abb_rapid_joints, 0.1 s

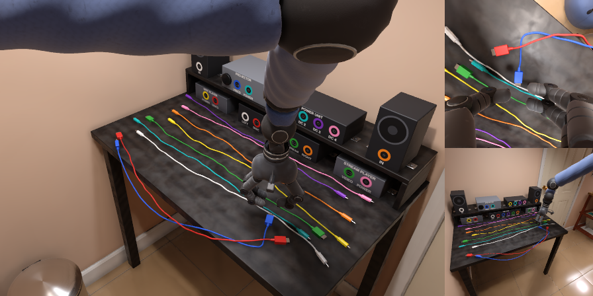R joints 71 109 -111 102 -45 -4 15, 282 -872 60, 9 -4 -99, 40 92 0, 27, tips 0 -25 159, 15 24 160, -15 24 160. Torso joints 831. Base. Camera -411 -650 775, 80 -10 -60, -12 -99 1
MoveAbsJ [71.1,108.7,-110.8,102.1,-45.2,-3.8,14.9], vmax, fine, tool0;
g_MoveTo 26.9;
Set_thumb [0.0,-25.3,158.7];
Set_index [15.2,23.9,159.9];
Set_middle [-15.2,24.1,160.1];
Set_torso [831.0];
Set_base [0.0,0.0,0.0];

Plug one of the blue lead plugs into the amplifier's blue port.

MoveAbsJ [70.6,108.4,-113.0,101.6,-42.5,-3.1,15.1], vmax, fine, tool0;
g_MoveTo 27.0;
Set_thumb [0.0,-25.6,157.9];
Set_index [15.2,23.4,159.9];
Set_middle [-15.2,23.8,160.0];
